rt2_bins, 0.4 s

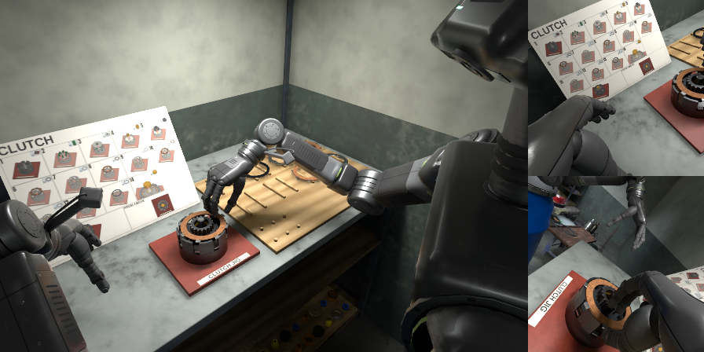R 536 -143 854, 11 31 -94, 31 89 33, 26, tips 14 26 125, 24 68 125, 6 67 125, -10 40 66, -21 39 59. L 593 147 901, -17 -30 -94, -87 49 0, 96, tips 15 12 123, 21 -106 124, 4 -106 125, -13 -107 122, -28 -104 102. Base. Camera 132 371 1349, 41 -74 -52, -87 -50 2

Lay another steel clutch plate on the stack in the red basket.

0 129 131 127 142 123 128 185 128 128 128 128 128 128 128 128 128 128 128 128 128 128 128 128 128 128 128 128 128 0 128 128 128 128 128 128 128 128 128 128 128 128 128 128 128 128 128 128
